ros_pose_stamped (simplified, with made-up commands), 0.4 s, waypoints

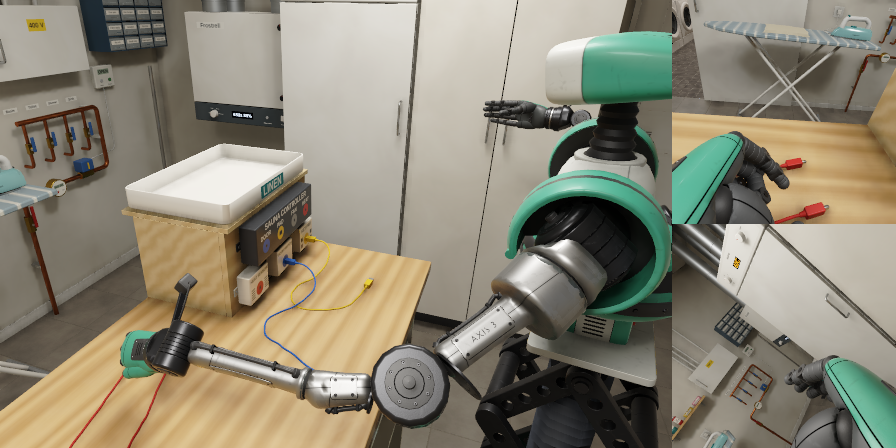R 312 -506 1282, 85 53 -2, 53 -85 -2, 96, tips 15 -12 123, 21 106 124, 4 106 125, -13 107 122, -28 104 102. L 646 434 961, 29 -61 -74, -91 -43 0, 19, tips 15 -23 124, 15 -71 125, 6 -43 74, -10 -40 66, -21 -39 60. Base. Camera 36 862 1540, 45 -78 -43, -86 -50 1
right_pose: {position: {x: 0.3123, y: -0.5059, z: 1.2820}, orientation: {x: -0.688, y: -0.191, z: -0.671, w: 0.200}}
right_gripper: {position: 0.0960}
right_thumb: {thumb_x: 0.0149, thumb_y: -0.0120, thumb_z: 0.1231}
right_index: {index_x: 0.0211, index_y: 0.1057, index_z: 0.1242}
right_middle: {middle_x: 0.0039, middle_y: 0.1063, middle_z: 0.1253}
right_ring: {ring_x: -0.0125, ring_y: 0.1067, ring_z: 0.1216}
right_little: {little_x: -0.0281, little_y: 0.1044, little_z: 0.1022}
left_pose: {position: {x: 0.6457, y: 0.4343, z: 0.9607}, orientation: {x: 0.786, y: -0.500, z: 0.307, w: 0.194}}
left_gripper: {position: 0.0191}
left_thumb: {thumb_x: 0.0147, thumb_y: -0.0231, thumb_z: 0.1240}
left_index: {index_x: 0.0153, index_y: -0.0714, index_z: 0.1253}
left_middle: {middle_x: 0.0059, middle_y: -0.0430, middle_z: 0.0741}
left_ring: {ring_x: -0.0097, ring_y: -0.0402, ring_z: 0.0657}
left_little: {little_x: -0.0214, little_y: -0.0389, little_z: 0.0597}
base: {forward: 0.0000, left: 0.0000, turn_left: 0.000}

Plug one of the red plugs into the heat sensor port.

right_pose: {position: {x: 0.3115, y: -0.5061, z: 1.2824}, orientation: {x: -0.686, y: -0.188, z: -0.673, w: 0.201}}
left_pose: {position: {x: 0.6554, y: 0.4337, z: 0.9557}, orientation: {x: 0.791, y: -0.494, z: 0.306, w: 0.191}}
left_gripper: {position: 0.0184}
left_thumb: {thumb_x: 0.0149, thumb_y: -0.0240, thumb_z: 0.1240}
left_index: {index_x: 0.0152, index_y: -0.0708, index_z: 0.1253}
left_middle: {middle_x: 0.0058, middle_y: -0.0434, middle_z: 0.0738}
left_ring: {ring_x: -0.0097, ring_y: -0.0401, ring_z: 0.0655}
left_little: {little_x: -0.0206, little_y: -0.0386, little_z: 0.0593}
base: {forward: -0.0001, left: 0.0006, turn_left: 0.000}
